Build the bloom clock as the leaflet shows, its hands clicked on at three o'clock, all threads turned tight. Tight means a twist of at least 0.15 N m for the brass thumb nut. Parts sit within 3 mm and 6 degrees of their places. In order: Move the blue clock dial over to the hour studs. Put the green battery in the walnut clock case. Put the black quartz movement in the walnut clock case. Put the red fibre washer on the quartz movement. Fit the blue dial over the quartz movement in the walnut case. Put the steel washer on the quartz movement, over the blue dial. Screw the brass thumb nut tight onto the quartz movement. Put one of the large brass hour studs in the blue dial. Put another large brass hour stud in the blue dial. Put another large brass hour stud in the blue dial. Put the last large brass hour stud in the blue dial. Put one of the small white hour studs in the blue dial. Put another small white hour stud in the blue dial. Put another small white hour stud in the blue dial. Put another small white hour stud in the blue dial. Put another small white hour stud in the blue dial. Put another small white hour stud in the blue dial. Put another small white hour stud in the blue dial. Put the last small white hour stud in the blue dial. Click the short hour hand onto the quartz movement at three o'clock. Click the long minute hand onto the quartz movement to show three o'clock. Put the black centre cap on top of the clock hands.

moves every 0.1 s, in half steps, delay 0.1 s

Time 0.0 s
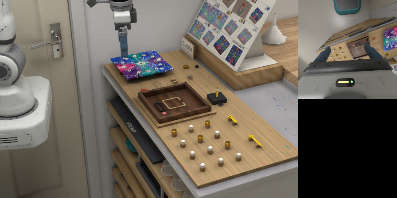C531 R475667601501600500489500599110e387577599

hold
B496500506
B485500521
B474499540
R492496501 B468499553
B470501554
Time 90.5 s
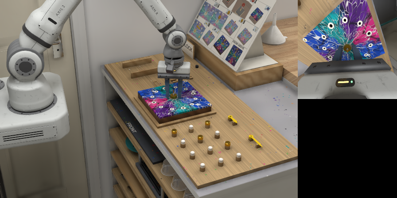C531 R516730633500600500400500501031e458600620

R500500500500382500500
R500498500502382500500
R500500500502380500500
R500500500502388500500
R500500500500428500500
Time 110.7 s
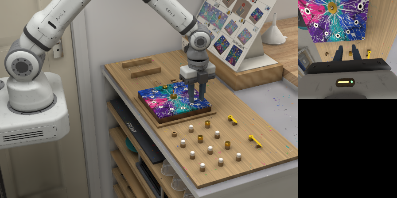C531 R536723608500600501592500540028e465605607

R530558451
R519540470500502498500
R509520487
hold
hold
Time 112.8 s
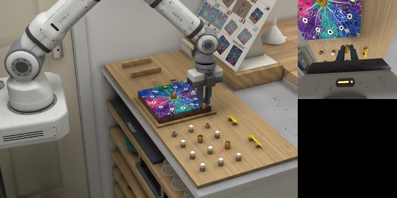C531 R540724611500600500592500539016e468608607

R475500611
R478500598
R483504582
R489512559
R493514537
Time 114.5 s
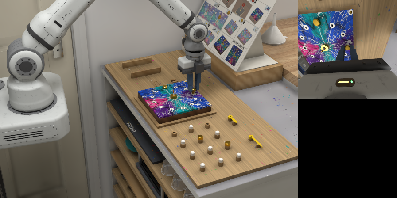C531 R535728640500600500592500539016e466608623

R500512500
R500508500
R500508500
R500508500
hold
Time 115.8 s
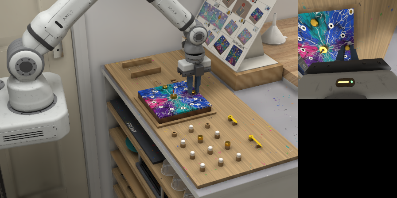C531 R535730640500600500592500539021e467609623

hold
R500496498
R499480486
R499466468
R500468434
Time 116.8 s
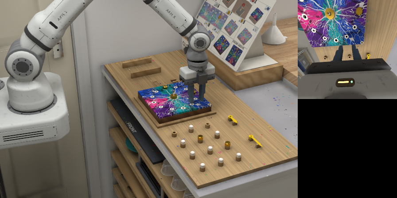C531 R535724611500600501592500539028e464605610

R503500367
R501504373
R501526392
R501546416
R502554452
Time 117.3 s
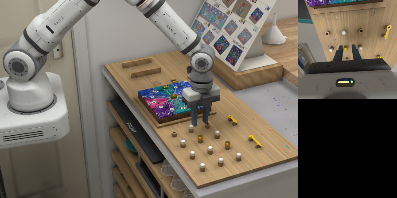C531 R535728579500600500592500539028e466607593

R500546482
R498528498
hold
hold
hold
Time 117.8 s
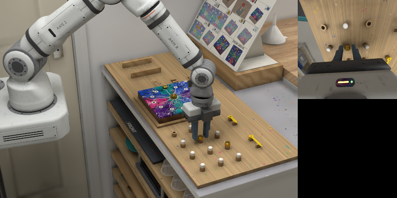C531 R535736575500600500592500539028e470612589

hold
R500500500500500500472
hold
hold
hold
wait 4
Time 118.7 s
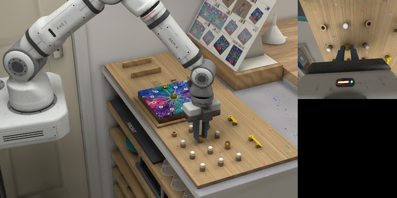C531 R535736575500600500592500539017e470612589

R500494500
R500474502
R495454508
R478440528
R460442552
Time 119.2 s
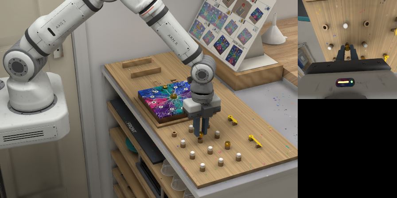C531 R535731576500600500592500539017e468609590

R443462579
R430486594
R424498601
R422500601
R422500601
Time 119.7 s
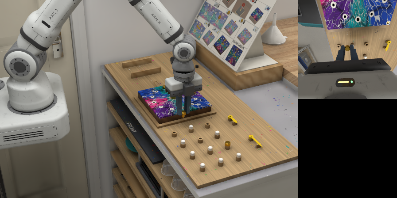C531 R520723596500600500592500539016e456597601

R426500601
R432504592
R441508579
R457514558
R471516539
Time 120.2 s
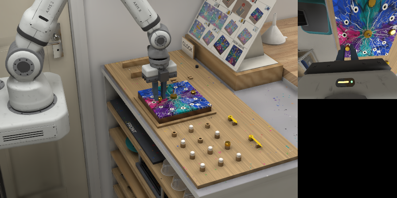C531 R502724620500600500592500539016e446591613

R485512517
hold
R500500500
hold
hold
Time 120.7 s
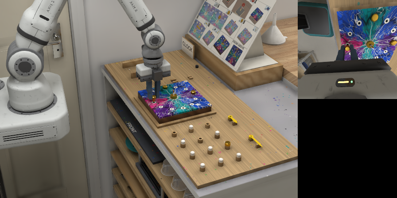C531 R498726625500600500592500539016e446591615

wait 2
R500502500
R502506502
R500508502
R500510502
R500510500
R500510500
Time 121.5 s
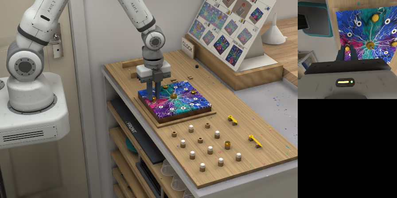C531 R499728626500600500592500539016e447592616

R500512500
R500510500
R500506500
hold
hold
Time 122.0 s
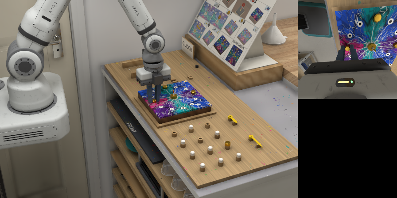C531 R498731626500600500592500539016e449593616

R500500500500500500512
hold
hold
hold
hold
R504488496
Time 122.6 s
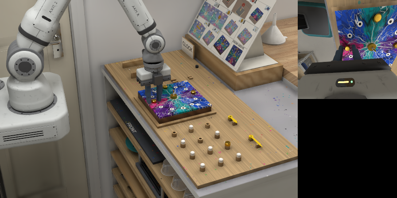C531 R499731626500600500592500539028e449593616

R509470489
R528464472
R550472450
R570486430
R581496417
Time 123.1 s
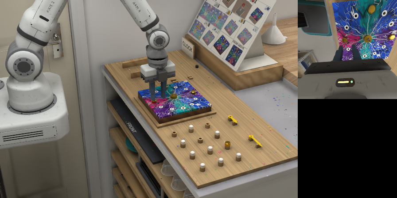C531 R504725620500600500592500539028e448592612

R583498413
R585500412
R585500412
R585500412
R585500410
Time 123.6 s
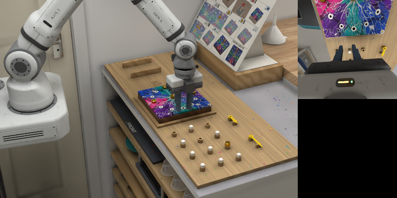C531 R525724598500600500592500539028e459600602

R585500412
R587502412
R587502412
R574518423
R557540439
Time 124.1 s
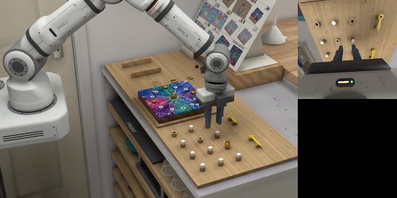C531 R548724574499600500592500539028e472614590

R535552463
R517550484
R504534498
R500516500
hold
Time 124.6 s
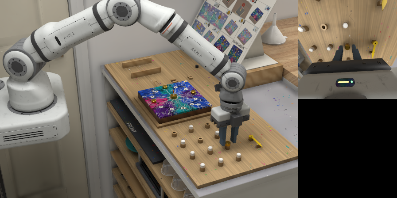C531 R556735566500600500592500539028e480627585

hold
hold
R500498500500500500472
hold
hold
hold
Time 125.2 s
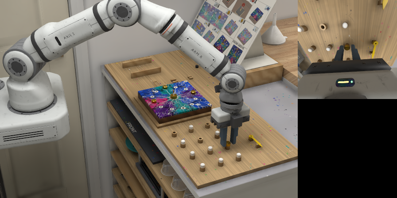C531 R556735565500600500592500539020e480627585

hold
hold
R498496502
R498478502
R495456506
R484440525
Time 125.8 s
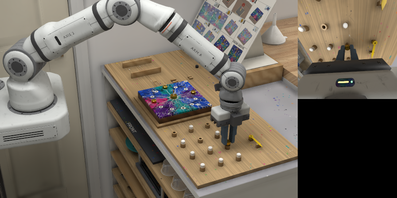C531 R556733566500600500592500539016e479626585

R468440549
R450460577
R438484594
R433498602
R433498602
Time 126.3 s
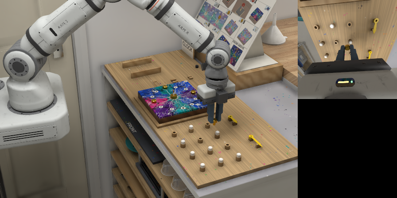C531 R545723583500600500592500539016e470612593

R432498600
R434500598
R442504589
R450508577
R463514555
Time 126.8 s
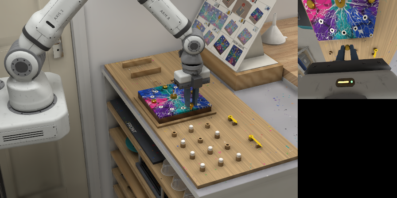C531 R529724608500600500592500539016e461602606

R473516538
R488510519
hold
hold
hold
